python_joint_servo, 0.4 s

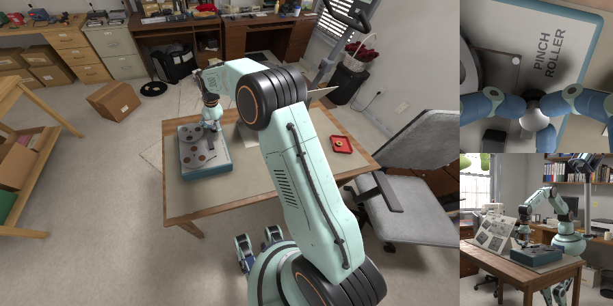R joints -13 40 68 -3 62 122, 584 137 104, 0 0 -100, -30 -95 0, 20, tips 0 -18 132, 16 3 131, -11 16 132. Torso joints 208. Base. Camera 46 192 665, 55 -14 -83, -24 -97 0
arm.servo_j([-0.227, 0.698, 1.186, -0.047, 1.080, 2.124])
arm.gripper.move(0.020)
arm.move_thumb(0.000, -0.018, 0.132)
arm.move_index(0.016, 0.003, 0.131)
arm.move_middle(-0.011, 0.016, 0.132)
torso.move(0.208)
base.move(0.000, 0.000, 0.000)

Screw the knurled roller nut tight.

arm.servo_j([-0.227, 0.672, 1.184, -0.037, 1.104, 2.127])
arm.gripper.move(0.055)
arm.move_thumb(0.000, -0.035, 0.137)
arm.move_index(0.035, 0.018, 0.138)
arm.move_middle(-0.031, 0.022, 0.138)
